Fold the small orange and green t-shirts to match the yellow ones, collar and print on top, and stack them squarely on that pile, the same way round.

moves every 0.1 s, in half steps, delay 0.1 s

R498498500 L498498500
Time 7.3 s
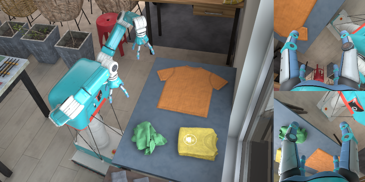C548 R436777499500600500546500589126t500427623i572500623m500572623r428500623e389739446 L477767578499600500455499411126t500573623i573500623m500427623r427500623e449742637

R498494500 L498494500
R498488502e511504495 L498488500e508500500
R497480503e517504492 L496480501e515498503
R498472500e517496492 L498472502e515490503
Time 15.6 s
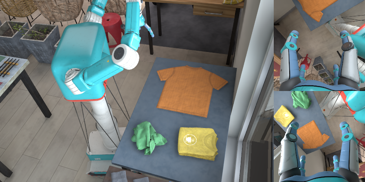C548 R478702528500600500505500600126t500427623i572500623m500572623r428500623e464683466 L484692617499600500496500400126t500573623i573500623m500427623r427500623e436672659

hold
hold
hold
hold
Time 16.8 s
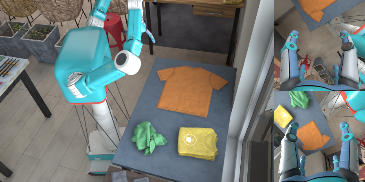C548 R478713528500600500506500600126t500427623i572500623m500572623r428500623e464692465 L485702617499600500496500400126t500573623i573500623m500427623r427500623e437682660

R498538502e502542500 L498536500e502542500
R500538500e502542500 L500538502e502542500
R498538500e502542500 L498538500e500542500
R496540499e502544498 L496540499e500542500
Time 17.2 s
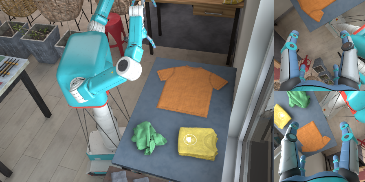C548 R478722528500600500506500600126t500427623i572500623m500572623r428500623e465701465 L484712617499600500496500400126t500573623i573500623m500427623r427500623e437691660

R498538500e504544499 L496538499e502542500
R498534500e502540500 L498534502e502540500
R498522500e499532504 L498524502e502534496
hold
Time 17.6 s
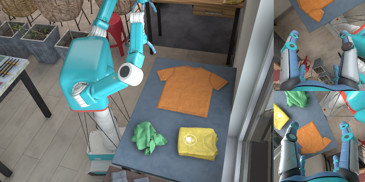C548 R478731528500600500505500600126t500427623i572500623m500572623r428500623e466711465 L484720617499600500496500400126t500573623i573500623m500427623r427500623e437700660

R496498499 L496498497
L498496498
hold
hold
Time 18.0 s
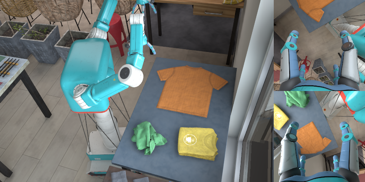C548 R478732528500600500505500600126t500427623i572500623m500572623r428500623e465712466 L484721617500600500496500400126t500573623i573500623m500427623r427500623e437702660

hold
Li504500498r496500498
Li511500494r489500494
R498498500 L498498500i516500491r484500491
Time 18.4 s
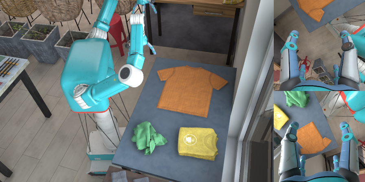C548 R478732528500600500505500600126t500427623i572500623m500572623r428500623e465713466 L484722617499600500496500400126t500573623i573500623m500427623r427500623e437702660

Li519500488r481500488
hold
Li508500494r492500494
Li504500497r496500497
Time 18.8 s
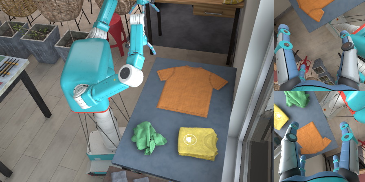C548 R478733528500600500505500600126t500427623i572500623m500572623r428500623e465713466 L484722617499600500496500400126t500573623i592500612m500427623r408500612e437702660

hold
hold
Ri504500498r496500498
Ri512500494r488500494
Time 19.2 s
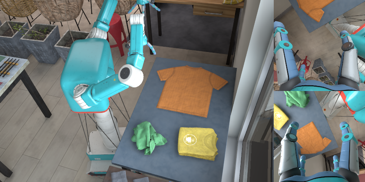C548 R478733528500600500505500600126t500427623i572500623m500572623r428500623e465713466 L484722617499600500496500400126t500573623i596500609m500427623r404500608e437702660

Ri512500494r488500494
Ri518500489r482500489
Ri515500489r485500489
Ri510500492r490500492
